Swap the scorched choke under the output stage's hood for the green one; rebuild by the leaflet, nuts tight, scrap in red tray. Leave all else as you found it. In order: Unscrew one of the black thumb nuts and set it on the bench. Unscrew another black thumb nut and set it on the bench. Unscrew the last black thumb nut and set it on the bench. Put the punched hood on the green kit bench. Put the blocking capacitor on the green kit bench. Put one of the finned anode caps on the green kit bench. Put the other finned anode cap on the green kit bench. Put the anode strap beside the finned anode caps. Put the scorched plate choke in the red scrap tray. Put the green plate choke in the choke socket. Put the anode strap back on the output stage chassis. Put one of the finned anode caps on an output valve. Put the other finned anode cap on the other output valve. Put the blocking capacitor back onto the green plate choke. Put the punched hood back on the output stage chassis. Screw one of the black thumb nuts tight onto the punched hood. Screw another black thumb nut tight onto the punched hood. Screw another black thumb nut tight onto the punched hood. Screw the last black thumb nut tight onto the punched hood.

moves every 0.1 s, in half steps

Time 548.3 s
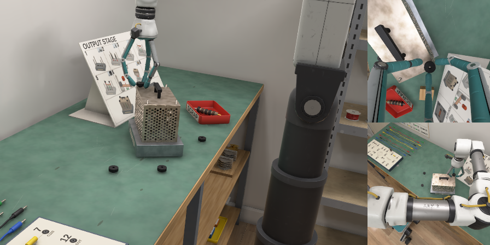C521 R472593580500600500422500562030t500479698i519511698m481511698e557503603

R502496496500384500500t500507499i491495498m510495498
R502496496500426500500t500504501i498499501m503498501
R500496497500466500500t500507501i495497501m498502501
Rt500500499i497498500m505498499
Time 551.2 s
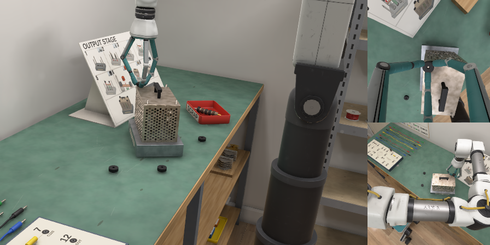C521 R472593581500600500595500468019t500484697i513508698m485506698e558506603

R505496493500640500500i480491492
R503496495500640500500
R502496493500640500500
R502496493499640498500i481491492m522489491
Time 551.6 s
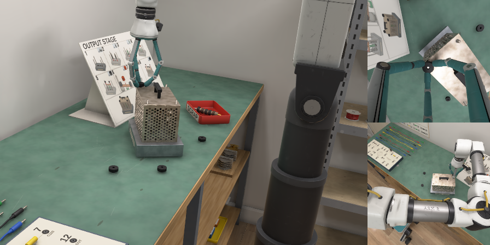C521 R472593581499600500541500409020t500484697i513508698m484506699e558508603

R502496493500640500500e502504499
R503496495500640500500
R503496495500640500500
R502496496500640500500i481490492m523489490
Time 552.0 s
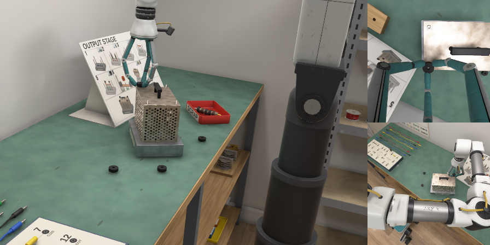C521 R472594580500600500462500407019t500485697i513507698m483506699e558508602

R502496496500638500500
R502496496500616500500t500507498i491495497m513494496
R502496496500574500500t500499500i499500500m500499500
Ri500501500m499500500
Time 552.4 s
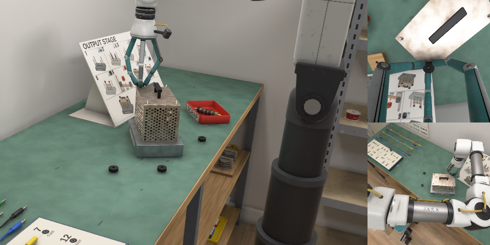C521 R472593580500600500412500452021t500485697i514507698m483508699e558510602

Rt500498500i501501500m499500500
Rt500498500i501501500m499500500
Rt500497500i502501499m498500499
R502498499500500500500t500497500i503502499m497501499
hold
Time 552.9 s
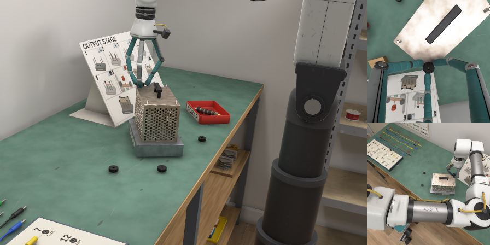C521 R473593580500600500410500456028t500481697i516509698m479509699e558510602

R500498497500494500500t500498501i504502501m498502501
R500496497500456500500t500496502i504502502m499502501
R502496496500412500500t500496502m500503501
R502496496500378500500t500496501i502502501
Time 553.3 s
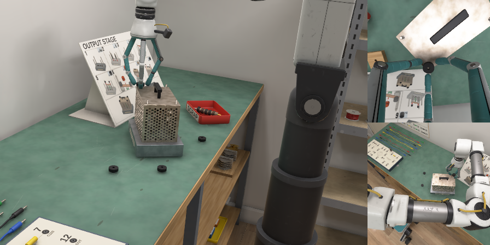C521 R472593580500600500421500439036t500477699i521512699m477511699e558510602

R503498497500366500500e501486504
R502498499500362500500i501501500
R502496499500362500500
R500498497500360500500
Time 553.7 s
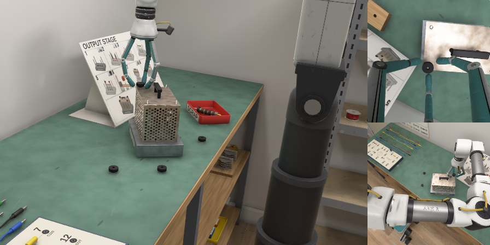C521 R473593580500600500488500401038t500474699i522513699m478513699e558508603

R500498497500360500500
R500498497500360500500
R502496496501362502500
R502496496501362502500
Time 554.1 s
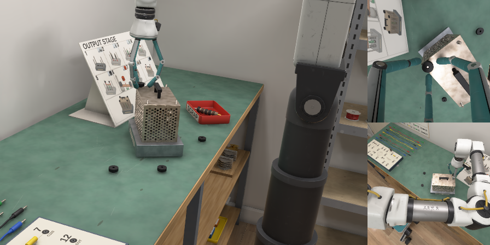C521 R472593580500600500564500423038t500474699i522513699m478513699e557507603

R503496497500362500500
R503498497500360500500
R500498497500360500500e500490503
R500498497500360500500
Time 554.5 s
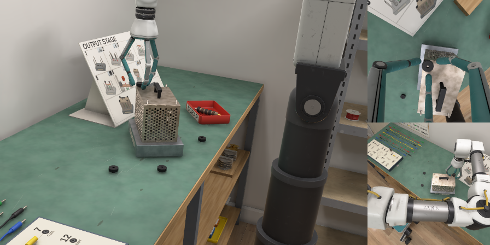C521 R473594580500600500600500493038t500474699i522513699m478513699e557506603

R500496497500360500500
R503496497500362500500
R502496496500362500500
R503498497500362500500
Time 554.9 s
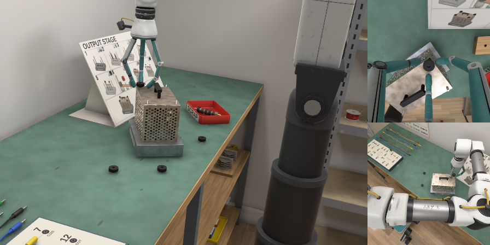C521 R473593580500600500574500568038t500474699i522513699m478513699e557505603

R500498497500360500500
R500498497500360500500
R500496497500360500500
R503496497500362500500e501492502
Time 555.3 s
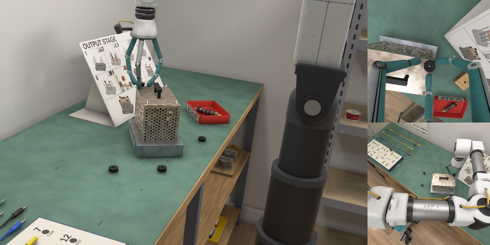C521 R472593580500600500501500600038t500474699i522513699m478513699e557504603

R503496497500362500500t500502500i498499500m502499500
R503498497500362500500i497498499m504498499
R500498497500360500500t500509498i489493497m512493497
R500498497500360500500t500502500i498499500m502499500
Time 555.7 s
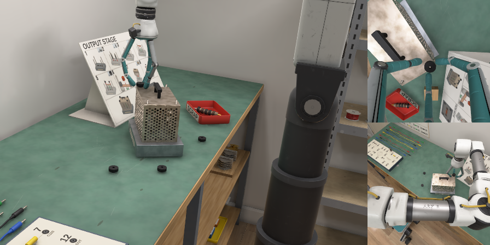C521 R473593580500600500429500570030t500478699i518511698m482510698e557503603

R500498497500368500500t500505499i494497499m506497499
R502498496500404500500t500508498i488492496m512494496
R502496496500446500500t500517494i479487491m522488491
Rt500515495i479486491m524489491
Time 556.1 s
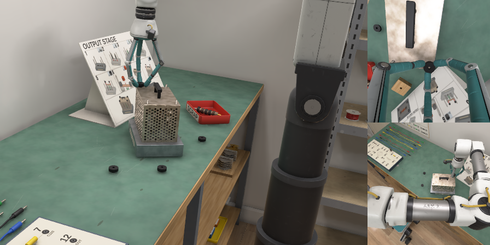C521 R472594580500600500401500516020t500485697i514510698m484506698e557503603

Ri479487491m524490490
Rt500511496
hold
hold
R502496496500546500500e501494502
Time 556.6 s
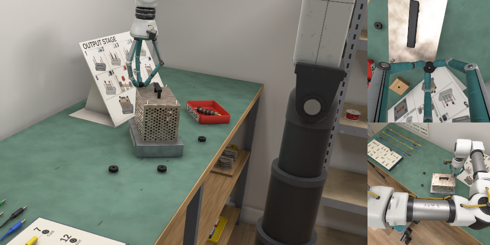C521 R472594580500600500401500515019t500486697i514510698m484506698e557503603

R502496496500590500500
R503496497500626500500
R503496497500636500500
R503496497500638500500
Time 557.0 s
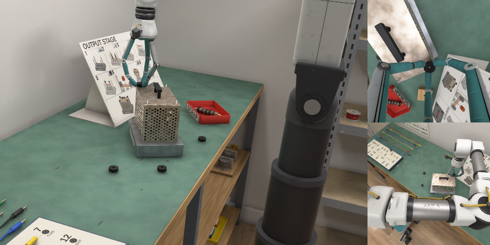C521 R472594580500600500433500574019t500486697i515508698m485507698e557502603

R503496497500640500500i478490491
R503496497500640500500
R503496497500640500500i476492491m521488491
R503496497500640500500
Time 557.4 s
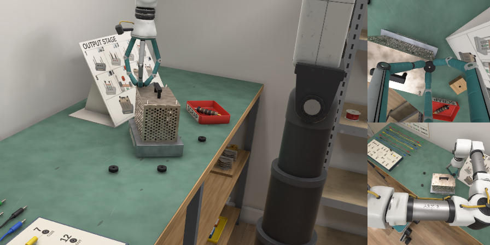C521 R472594580500600500508500600020t500486697i516508698m485507698e557504603

R503496497500640500500
R506496498500640500500e503502500
R506496498500638500500
R506496498500638500500i475492491m521490492
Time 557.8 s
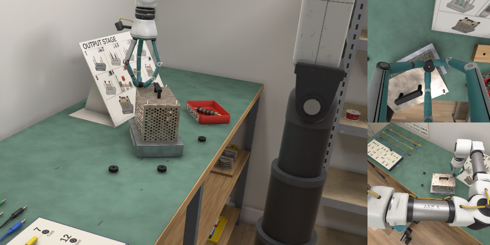C521 R472594580499600500578501563020t500484697i515509698m486505698e557505603

R505496496500640500500
R505496496499640498500
R505496496499640498500
R505496496499640498500
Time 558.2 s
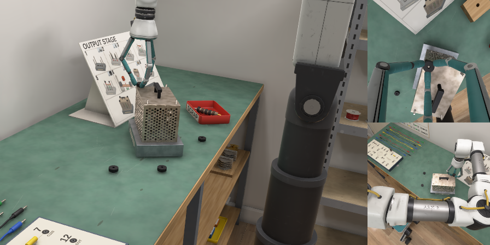C521 R472594580500600499599500487020t500483697i514509698m485505698e558506603

R505496496502640499500
R505496496502638499500t500515495i478492491m520491492e500502500
R505496496502638499500
R505496496500638500500i480491492
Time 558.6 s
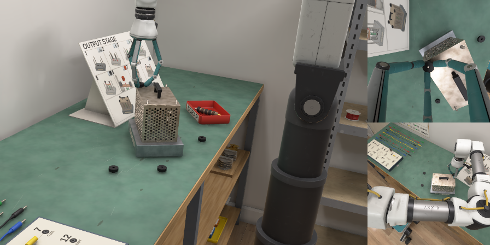C521 R472594580500600500559500419020t500484697i512510698m484505698e558507603

R505496496500640500500
R505496496500640500500
R503496495500640500500
R503496495500640500500i482489492m523491491
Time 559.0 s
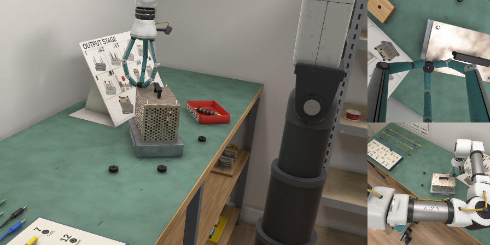C521 R472594580500600500482500402020t500484697i512510698m484505698e558508603

R503496495500640500500
R503496495500638500500e502504499
R503496495500632500500t500510497i486491494m518493494
R503496495500596500500t500503499i495497498m506498498
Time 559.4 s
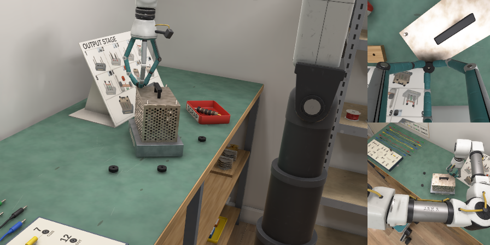C521 R472594580500600500417500444020t500485697i513509698m483506698e558509602

R503496495500554500500t500499500i500501500m500500499
Rt500498500i501501500m499500500
Rt500497500i501501500m499500500
Rt500497500i502501500m499500500
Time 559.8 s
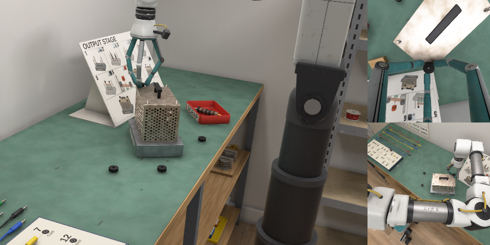C521 R473594580500600500410500457025t500482697i514511698m480507699e558510602

Rm499501499
Ri502501500
hold
R502498499500476500500
R502498499500432500500
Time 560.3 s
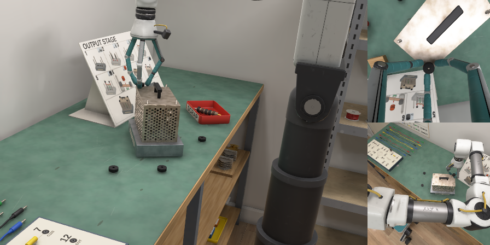C521 R473594580500600500413500451029t500481697i517512698m479508698e558510602

R500498497500392500500t500498501i503501501m499502501
R500496497500370500500t500496502i504501501m499504501
R500496497500364500500t500495502i505501501
R500496497500362500500m499503501
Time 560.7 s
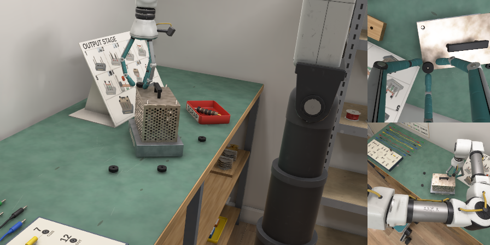C521 R472594580500600500468500405035t500476699i521513699m479511699e558509602

R503498497500362500500t500497501
R502498496500360500500
R502498496500360500500e500490503
R500496497500360500500
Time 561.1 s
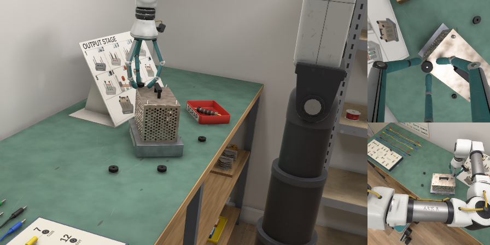C521 R473594580500600500547500412038t500474699i522513699m478513699e558508602

R502496499501362502500
R502496499500362500500
R503498497500362500500
R500496497500360500500
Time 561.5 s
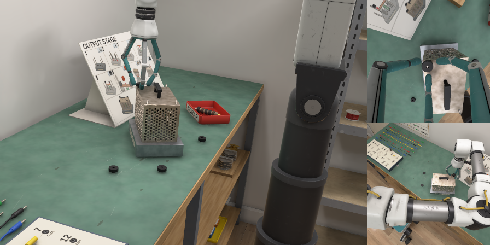C521 R473594580500600500596500473038t500474699i522513699m478513699e557506603

R500496497500360500500
R500496497500360500500e500488503
R502498496500362500500
R502498496500362500500
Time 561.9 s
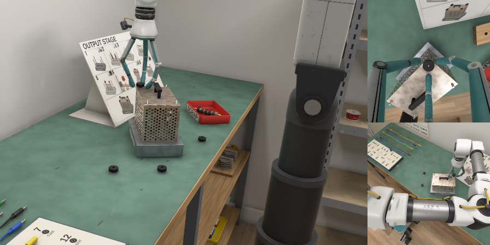C521 R472594580500600500586500552038t500474699i522513699m478513699e557505603

R502498496500362500500
R503498497500360500500
R502498499500360500500
R502498499500360500500
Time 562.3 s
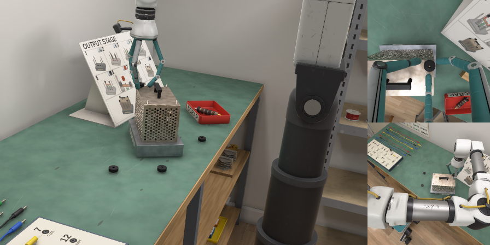C521 R473594580500600500521500598038t500474699i522513699m478513699e557504603

R500496497500362500500
R502496496500362500500
R502496496500360500500
R502496496500360500500t500507498i492495498m509495498e503488503
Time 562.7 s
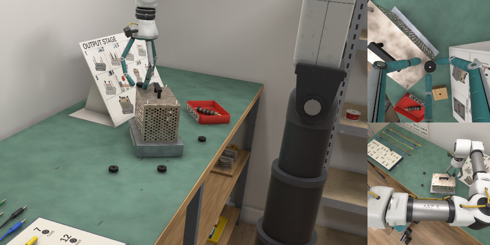C521 R473594580500600500444500583038t500474699i522513699m478512699e557504603

R500496497500360500500t500502500i499499501m502499500
R500498497500362500500t500505499i495497499m506497499
R502498499500384500500t500511497i488493496m512493496
R502498499500426500500t500521493i475486490m525486490
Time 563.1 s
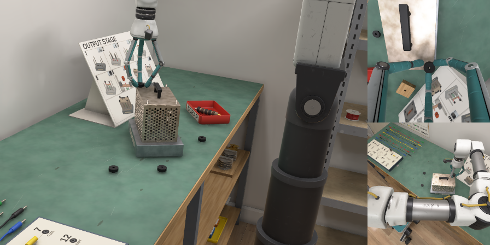C521 R472594580499600500403499523021t500484697i515509698m484508698e557502603

Rt500524491i471483486m531483485
Rt500516494i475485489m527487488
Rt500511497i482489493m522490492
Ri482490493
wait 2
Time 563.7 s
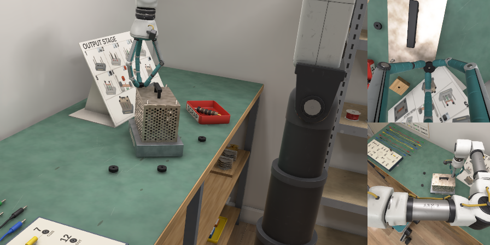C521 R472594580499600500401499514019t500486697i514508697m484507698e557502604

hold
hold
R503496497
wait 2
R503496497500544500500
R503496497500590500500
R503496497500624500500i480491492m522490491
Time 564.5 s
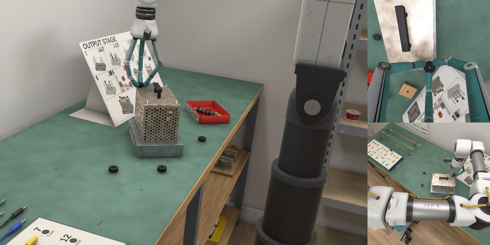C521 R472594580499600500410500543019t500486697i515506698m486509698e557502604

R503496497500636500500
R503496497500638500500t500512496i475492491m521486491
R503496497500640500500t500514495i472491489m523484489
R503496497500640500500t500517493i468490486m526482487e500502500
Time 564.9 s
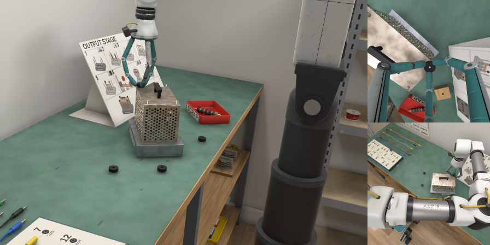C521 R472594580500600500468500595019t500486697i516506698m487509698e557504603

R503496497500640500500t500518493i466489485m527481486
R504496499500640500500
R504496499500640500500i466490485
R507496499500640500500
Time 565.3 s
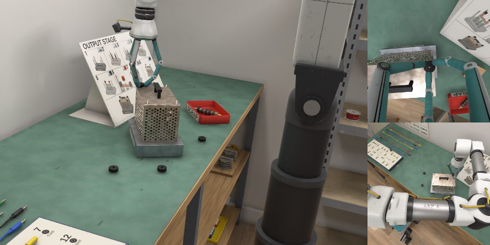C521 R472594580499600500547500588018t500486697i515506697m486508698e557504603

R507496499500640500500
R509496498500640500500
R507496497499640498500t500519493i467491486
R507496497499640498500e499504498
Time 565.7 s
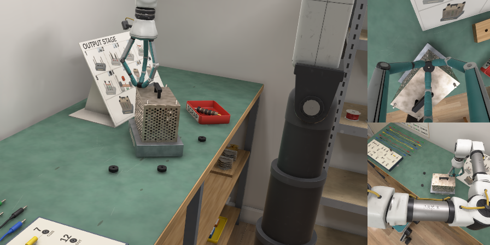C521 R472594581499600500596501526018t500485697i514506697m485506698e558506603

R507496497499640498500e499504498
R508496494502640499500e503500500
R508496494502640499500t500521492i469491487m530486486
R507496492500638500500
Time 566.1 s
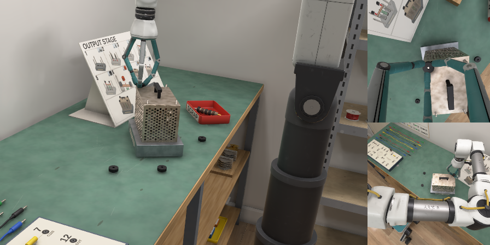C521 R472594581500600500585501448018t500485697i513507697m484506698e558506603

R505496493499638498500
R505496493499640498500
R505496493499640498500
R505496493500640500500
